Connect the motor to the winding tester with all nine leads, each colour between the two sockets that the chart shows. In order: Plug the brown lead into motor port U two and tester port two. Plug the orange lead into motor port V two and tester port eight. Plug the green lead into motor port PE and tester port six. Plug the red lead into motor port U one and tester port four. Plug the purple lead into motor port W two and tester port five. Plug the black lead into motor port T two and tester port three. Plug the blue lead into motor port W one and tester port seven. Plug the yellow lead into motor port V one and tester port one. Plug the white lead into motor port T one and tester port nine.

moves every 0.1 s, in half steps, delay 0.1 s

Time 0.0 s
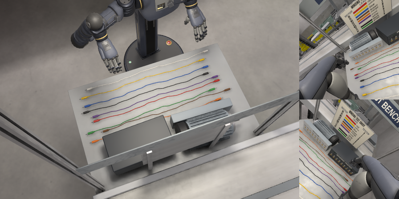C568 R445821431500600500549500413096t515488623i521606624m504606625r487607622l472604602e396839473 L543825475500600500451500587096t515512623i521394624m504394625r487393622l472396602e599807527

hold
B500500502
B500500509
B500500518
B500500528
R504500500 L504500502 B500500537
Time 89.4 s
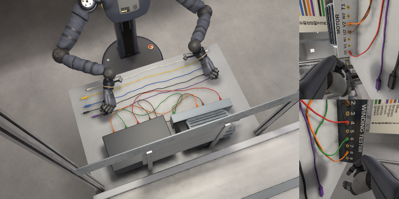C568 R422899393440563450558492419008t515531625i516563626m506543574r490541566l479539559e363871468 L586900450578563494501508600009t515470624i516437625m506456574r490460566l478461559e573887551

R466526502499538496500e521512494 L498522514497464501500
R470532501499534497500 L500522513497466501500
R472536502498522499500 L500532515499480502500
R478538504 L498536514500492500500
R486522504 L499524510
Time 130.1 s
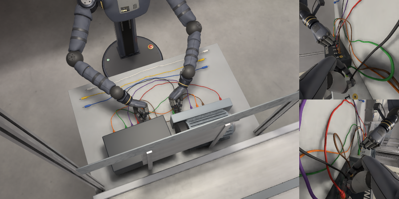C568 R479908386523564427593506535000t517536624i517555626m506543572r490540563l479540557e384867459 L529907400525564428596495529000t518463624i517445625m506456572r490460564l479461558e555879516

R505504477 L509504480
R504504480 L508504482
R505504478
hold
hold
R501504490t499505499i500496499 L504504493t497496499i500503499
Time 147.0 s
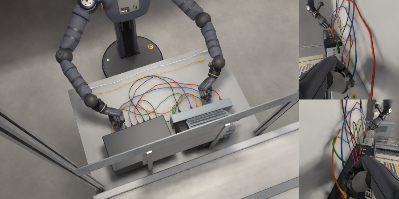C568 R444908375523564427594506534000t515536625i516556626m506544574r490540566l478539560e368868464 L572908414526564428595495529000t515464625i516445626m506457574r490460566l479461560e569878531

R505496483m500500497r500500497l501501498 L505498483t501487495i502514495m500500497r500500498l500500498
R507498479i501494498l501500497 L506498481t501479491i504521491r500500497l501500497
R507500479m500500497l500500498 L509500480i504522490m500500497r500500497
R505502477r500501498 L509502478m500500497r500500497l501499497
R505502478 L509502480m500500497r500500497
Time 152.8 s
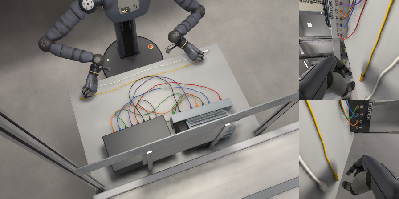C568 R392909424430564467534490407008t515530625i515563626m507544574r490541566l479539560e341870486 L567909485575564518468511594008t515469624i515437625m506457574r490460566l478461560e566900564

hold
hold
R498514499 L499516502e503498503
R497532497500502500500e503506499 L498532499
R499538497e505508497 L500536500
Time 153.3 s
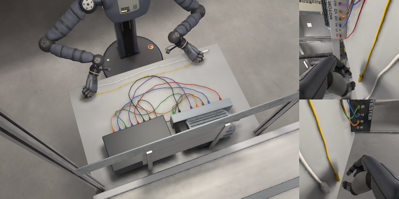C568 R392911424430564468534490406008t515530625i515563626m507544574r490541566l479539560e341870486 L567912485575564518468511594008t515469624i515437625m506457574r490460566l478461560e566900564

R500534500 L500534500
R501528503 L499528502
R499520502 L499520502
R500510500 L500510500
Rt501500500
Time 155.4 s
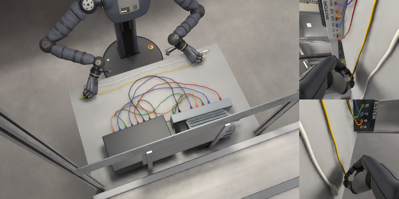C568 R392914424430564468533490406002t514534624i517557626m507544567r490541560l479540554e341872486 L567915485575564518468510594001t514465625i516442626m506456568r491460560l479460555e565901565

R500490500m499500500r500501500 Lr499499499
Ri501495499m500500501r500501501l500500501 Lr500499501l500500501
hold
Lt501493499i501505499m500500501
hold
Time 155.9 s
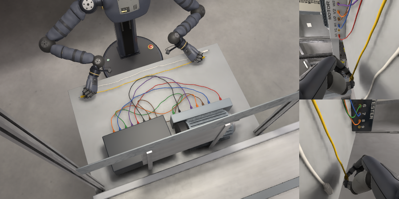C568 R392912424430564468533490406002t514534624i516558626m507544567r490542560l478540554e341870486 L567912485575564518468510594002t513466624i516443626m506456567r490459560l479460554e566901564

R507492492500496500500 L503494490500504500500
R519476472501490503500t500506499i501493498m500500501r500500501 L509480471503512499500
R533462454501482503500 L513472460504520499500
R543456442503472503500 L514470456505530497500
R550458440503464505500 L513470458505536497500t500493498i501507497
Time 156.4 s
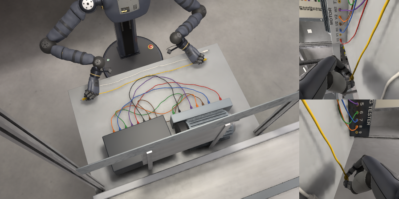C568 R397907417432563462542491410002t514534625i516557626m507544568r490542560l478540554e343870484 L568908479577563512478508597001t513465625i516442626m506456568r490459560l479460555e567899562

R559462441503462505500t501509498i501492498m500500499r500500499 L513472458504536499500t500492498i501509497m500500499
R565470441503462505500t501510497i501491497m500500498r500500498l500500499e524488472 L514474454504536499500t500491497i501509497r499500499l500500499
R567478439503462505500i501490497m500500497l500501498 L515478452505538497500t501490497i501510497m500499498r499499498l500499498
R572484443503460505500t501511497i502489496r500501498 L515482452507538498500t502489497i502511497m500500497r500499497
R576486451505460506500t501512496i502488495m500501498r499501498l500501498 L515486452506538500500t502488496i502512496m500500497l500499498
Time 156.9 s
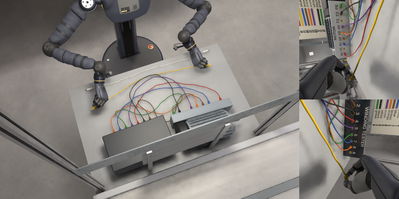C568 R414898400445561443570497429001t513534625i516557626m507544566r490542559l478541553e348867477 L572901466578561489512503599001t512465625i516443626m506456566r490458559l478459553e574890563

R581486456503462505500m500501498r499501498 L516486450504538499500m500500497r500499498
R583488463503462503500i501489496 L516488450504538499500m500499498l500500499
R587492469503462503500r500501499 L516490450505538497500i502511496
R588492473503462505500 L514490450505538497500
R590494480503462505500 L514490448506538500500
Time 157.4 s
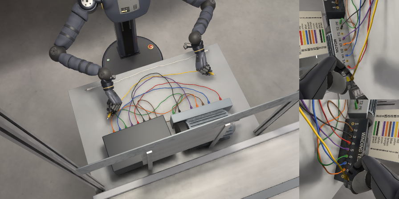C568 R436895389465561429590503457002t513535624i516557626m507545563r490543557l478542551e359867469 L576898452572561467544497590001t513465625i516443626m506455563r490457556l478459552e579882562

R591496491505462506500 L516490449506538500500
R591502504505462506500 L516490449504538499500
R590502514503462503500e543488478 L516492449504538499500
R588504519503462503500e543482478 L514492448505536497500
R590504522503462505500e546484479 L512494447505536497500
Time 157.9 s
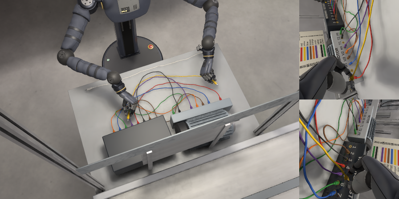C568 R462895388487563423599508490002t513535624i516557626m507545563r490543556l478542551e372865462 L579896437558563448571492570001t513465624i516443626m506455563r490457556l478459552e581875556

R590508522505462506500 L509498446507538498500
R590512520505462504500 L507502445507538498500
R583518516503464503500t502510497i502490496m500500499r500500499 L503512451505538497500
R574528513503466505500t502512497i502489496 L498526460504538499500t501490497i501509496r500500499
R560532509503474503500 L495536469504532499500t501493498i501506498m500500501r499500500
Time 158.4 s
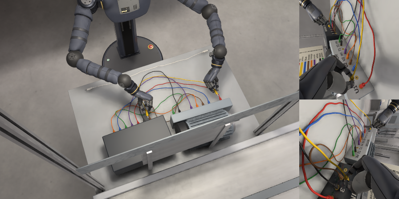C568 R485899393510565425596513524002t513534624i516557626m507545563r490543556l478542551e386862457 L581897423539565435590487541001t513465624i516443626m506455563r490457556l478459552e578871541

R549530505502484501500t501509498i501492498 L497540476503522499500t501494498m500501502r500501502l501500501
R530524503502492501500t501508498i501493498m500499501r500500501 L498534485501512498500t501494499m500501503r500501503l501501502
R513510500500496500500t502506498i501494498m500499502r500499502l501499501 Lm500501503l501501502
Rm500499503r500499503l501499502 L500502500i500506498r500500502
R497498501m500500503l501499502
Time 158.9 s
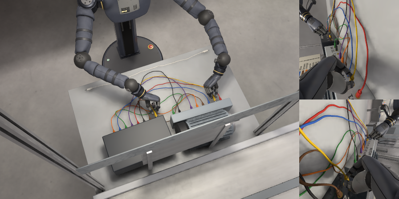C568 R495905394518566427593514535002t513534625i516557626m507544564r490542557l478541552e396864456 L580905418530566431595486528001t512465625i517442626m507456566r490458559l479460553e572873532

Rt501507498m500500503r500499502l500500502
hold
hold
R501500498
hold
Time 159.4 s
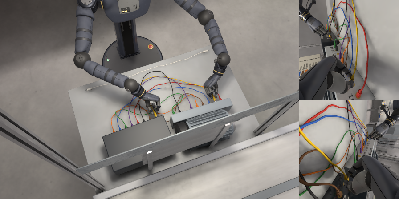C568 R495905394518566427593514535002t513534624i516557626m507544567r490541560l478541554e395864456 L580905418530566431595486528001t512465625i516442626m507456567r490458560l479460554e572873532

R500500500
hold
hold
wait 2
R502510494497506501500 L501508496500498500500
R505520491498510499500 L502516492500494500500
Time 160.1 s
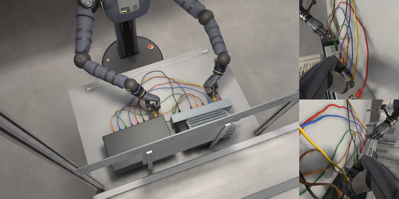C568 R495905394518566427593514535002t513534624i516557626m507544567r490541560l478541554e396864456 L580905418530566431595486528001t512465625i516442626m507456567r490458560l479460554e572873532

R507516492 L501514490
R505506491 L503506490
R502498492 L502500492
R501498496 L502498494
R501498498
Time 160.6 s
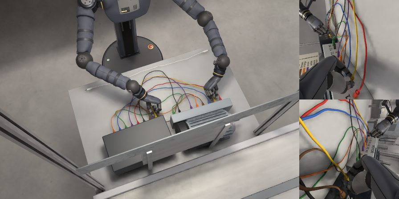C568 R496907392515566426594514531002t513534624i516557626m507544567r490541560l478541554e398865456 L581907416532566432594486531001t512465625i516442626m507456567r490458560l479460554e571873530

hold
hold
Rt501510497i501491497 Lt501491497i502509497
R501500498t501511497m500500498r500501498l501500499 Lt501490497i502510497m500500499r500500498l500499499
R501500496m500500497l500501498 L501500496m500499498
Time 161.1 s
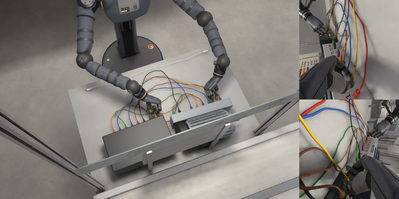C568 R496907391515566426594514531002t513534624i516557626m507544567r490541560l478541554e398865456 L581907416532566432594486531001t512465625i516443626m507456567r490458560l479460554e570873529

R502500492r500501498 L502500494r500499497l500499498
R503500490t502511497i502489497m500501498r500501498l500501498 L501498492m500499498
R503500490t502513496i502488496m500501498 L503500490t501489497i501510497m500500498
Rt501515495i502486495 Lt501488496i501512496
R500502494t501517495i502484494 Lt501486495i502514495
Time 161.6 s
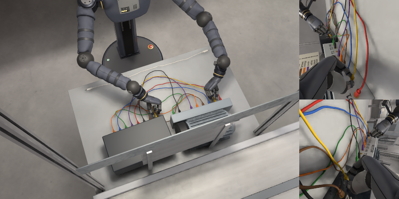C568 R496907390515566426594514531002t513535624i516557626m507545564r490543557l478542551e400865456 L581907415532566432594486531001t513465625i517443626m507455564r490457557l478458552e570873528

Rt502519493i503483493 Lt502484495i503516494l500500499
Rt502521492i503481492r499500499 Lt502482494i503518493
Rt502516495i503486495r500500499 Lt502486496i502514495
Rt501505499i501495499r500501500 Lt501495499i500505499l500500501
R499502497t500499500i500501500r500500501 L500502500t500501500i499499500
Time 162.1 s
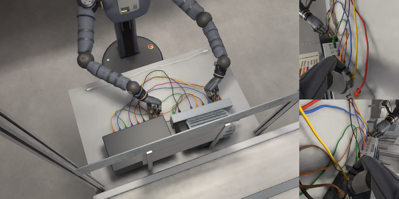C568 R497907390515566426594514531001t513535624i516556626m507545563r490543556l478542551e400865456 L581907414532566432594486531000t512464624i517443626m507455563r490457556l478458551e569873527

R494504505497496495500t500497500i499502500 L498506506495502503500t500503500i499498500
R491506510497492491500t500497500i499503500 L498508512491504508500t500504499i499497499
R489506513502494488500t500497500i499503500 L499506516493504510500t500503500i500497500
R491500514504498489500 L499500516495502509500i500497500
Rt501500500m500498503r500498502l501498502 L499500510t501501500m500500502r500501502l501500501
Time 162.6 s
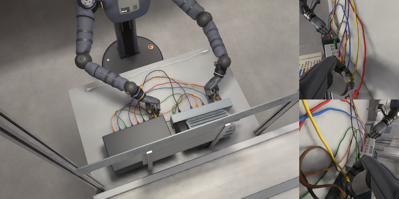C568 R495908392521564426594509534007t513531625i515560626m507545563r490543557l478542551e396867457 L581908416528564428595492529005t512468624i516440626m507455563r490457557l478458552e570875531

R499500504m500499503r500498504l501498503 L499502504499500502500t502500500i499499500m500503504r500502504l500500503
Rt502501500m499499507r500499503l500498506 L500500500499500502500t502499500m500501507r500501503l501502505
Rt501501500i500500499r500499506 Lt502499500m500500504r500503504l500501503
Rt501505500i501493500m499500508r500499506l500499505 Lt502495500i501506499m500499507r500501506l501502505e504494501
R499500502t501506500i501493500m500500505l501500503 L496502501i501507500
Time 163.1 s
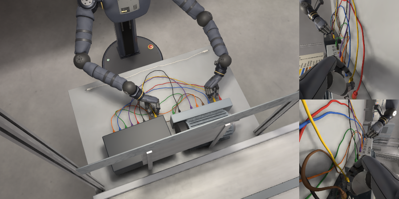C568 R495908393523564427594506534006t514531625i515561626m506544569r490541561l478539557e394868458 L581908417526564428595495529006t514468624i515438626m507457569r490459561l478460556e571876532

R501502503t501506500i501493500 Lt501495500
R503502499t500502500 L498504499t500496500i500506500
R502500494t500507498i501491497m500500499r500500499l500500499 L502500494t500499500i500506499
R501498490t500508497i501491497m500500497r500500497l500500498 L503498490t501493498i502509497m500500499r500500499l500500499
R502498486t500510497i501490497l500500497 L505498485t502486494i503515493m500500497r500500497l501500497
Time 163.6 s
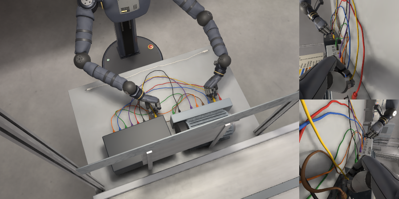C568 R495908393523564427594506534000t515535625i516555626m506544574r490540566l479539559e394868458 L580908417526564428596495529000t515464625i516445626m507457574r490460566l479461559e571876532

R504500480m500500497r500500497 L506498481t502477490i504520490
R505500478m500500497r500501498l500501498 L507498479t501481493i503519492m500500497r500500497
R505500477 L509500480t500487497i502513496m500500497r500500497l500500498
R504502474m500500499 L507502477t499492498i501508498m500500497
R503502478 L507504479r500499499l500499499
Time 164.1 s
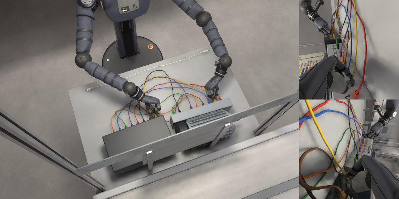C568 R496907392523564427594506535000t516536625i516554626m506544569r490540562l478540556e397868457 L581907415525564428596495529000t516463624i516447626m507456570r490460562l479461556e569874529

R503502478 L507502479
R503504476
hold
L509504480m500500501
hold
R501504477t499507498i501493498 L508504482r500500501l500500501
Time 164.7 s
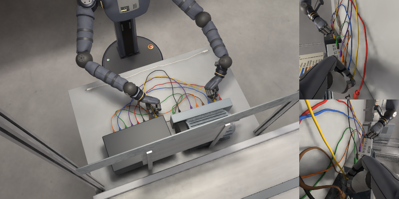C568 R496907391523565427594506535000t517536625i516554626m506544569r490541562l478540556e398868457 L581907415525565428596495529000t517464625i516447626m507456568r490459561l479460555e569874527

R500504487t500502499i501498499 L504504489t499494498i501504498m500500502r500500502
R496504499t500499500i500501500e484494499 L500502500t498500499i499496499m500500504l500500502
R496498505t500498500i500502500e481492500 L498496508t498504500i499491500m500500505r500500502
R494488513t500496500i499503500e481492500 L496488513t498505500i498491500r500500502l500500502
R490472518t500495500i499504500e480486498 L491470520t499505500i499493500r500500502
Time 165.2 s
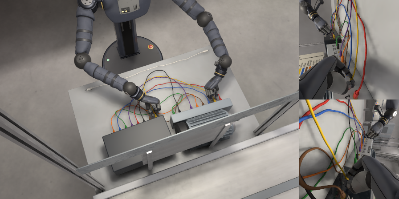C568 R496907392523564427594506534001t517534625i516556626m506544569r490541562l478540556e395867457 L580907416526564428595495529002t515466624i516441625m507457573r490459563l478460557e570875530

R490462520t499495500i499508499m500500502r500500502l500500502 L493462523t500502500i500497500r500500502
R496472513t499499500i499506500l501499503 L496474513i500499500l500500501
R501490504i500504500m500500502r500500502 L499492504
Ri500501500m500500502r500500502l500500501
R500500500m500500502r500500502l500500501 Ll501501501
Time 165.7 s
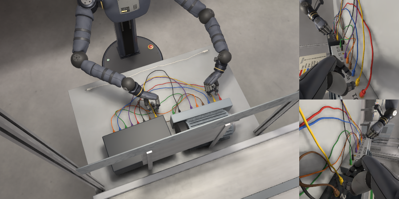C568 R494901395523564427594506534008t516530625i515563626m506544571r490541564l479539558e391865457 L579901419526564428595495529008t515469624i515437625m507456574r490459566l478460559e574874535

R495498503t499500500i499501500m500500502 L501498504500498500500t500501500
R480492510499508497500m500500502 L497492522500490500500
R460490519499516497500i500501500 L496486541498480499500
R442486530499526497500 L493484555497472501500
R432482535499534497500 L491484562495466503500
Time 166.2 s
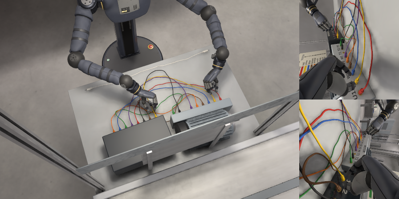C568 R488900398518564425596505527008t515531625i515563626m506544574r490540566l479539559e387865458 L579899425533564430592495539008t515470625i515437625m507456574r490459566l479461560e577874541

R428486536499538497500 L490488564495464503500
R428492534499538496500 L490494564497464503500
R428498534497538495500 L491498562497462503500
R427500533497540497500 L491500560497462503500
R427500533499540497500 L491500560497462503500
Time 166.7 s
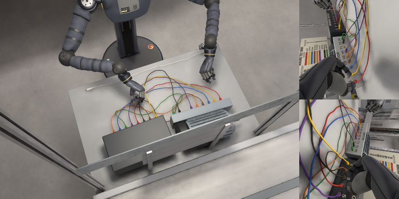C568 R469898407494562422600501493008t515531625i516564626m506544574r490541566l479539559e372871464 L578897442553562443574498567009t515470625i515437625m507456574r490459566l479461560e583873561

R427502533499538497500 L493500561496462501500
R427504533499538497500 L493502561496462501500
R427504533499538497500 L495500561497462501500
R427502533499538497500 L495500561497462503500
R427502533499538497500 L495500561495462503500e495508522
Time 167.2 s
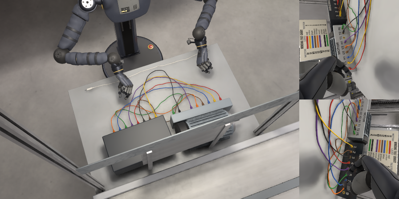C568 R448898416470561427591497460008t515531625i516564626m506544574r490541566l479539559e362876471 L576897459569561461548502588009t515470625i515437625m507456574r490459566l479461560e583876572

R427504533499540497500 L495502561497462501500
R427504533501540498500 L495502561497462501500
R427504532501538498500e481498513 L495504561497460501500
R427504532501538498500 L496504560497460501500
R425504533499538497500 L496504560499462502500
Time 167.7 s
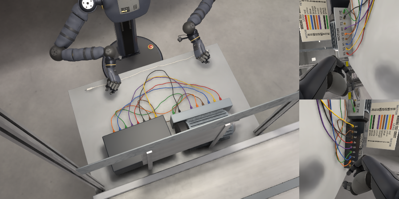C568 R428898425449562441572493431008t515531625i516564626m506544574r490540566l479539559e356877476 L575898477577562484515507599009t515470625i515437625m507456574r490459566l479461560e581879577

R425506533498540499500 L496506560499462502500
R427514532500540500500 L496512560499462502500
R430522528501538498500 L495522557499462502500
R435534526501536498500 L496532551499460502500
R442542524501534498500 L498540546497464501500
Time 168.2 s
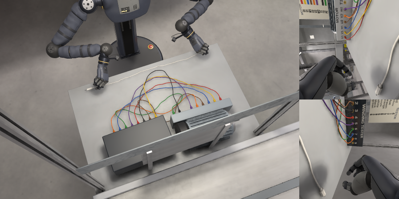C568 R408901434434563460544490411008t515531625i516564626m506544574r490540566l479539559e350877481 L574901493577563508481510598009t515470625i515437625m507456574r490459566l479461560e578885578

R454544519500522500500 L498544539500476500500
R466536514 L499540531
R482520509 L499524516
L498508506
R501502498
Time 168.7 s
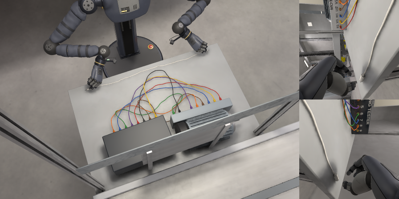C568 R398909439429564469532489406008t515531625i516564626m506544574r490540566l479539559e345878487 L573909501575563518468511594009t515470625i515437625m507456574r490459566l479461560e575890581

R501502498
hold
hold
hold
R501500503
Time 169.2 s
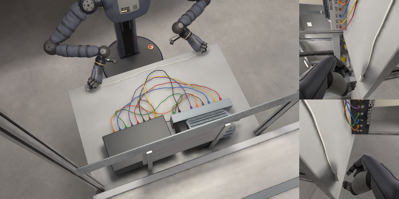C568 R398909439429564469532490406008t515531625i516564626m506544574r490540566l479539559e345878487 L573909501575563519468510594009t515470625i515437625m507456574r490459566l479461560e575890581

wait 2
R500498500
hold
R501508498 L500510500
R499524497 L498526499500502500500e500498506
R499534497500498500500 L497536501
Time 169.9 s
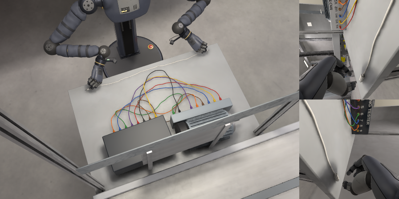C568 R399910439429564469532490406008t515531625i516564626m506544574r490540566l479539559e345879487 L573910501575563519468510594009t515470625i515437625m507456574r490459566l479461560e574890581

R500534500 L498536499
R500532500 L498532499
R500524500 L500524500
R500516500 L500516500
hold
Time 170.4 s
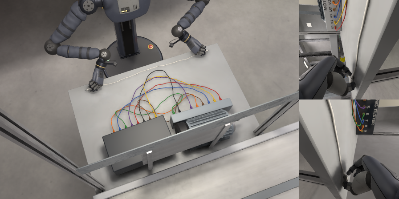C568 R399918438430563468533490406008t514531625i516564626m506544574r490540566l479539559e345881488 L573918501575563518468510594008t514470624i515437625m507456574r490459566l479461560e573891582

Rt503499500
Rt504498500 L502504501t505501500
Rt505498500
Rt503504500i500494500 Lt504496500i500504500
Lt503497501
Ri500494500 Li500505500
Rt503505500i501493499 Lt503496500i500505500
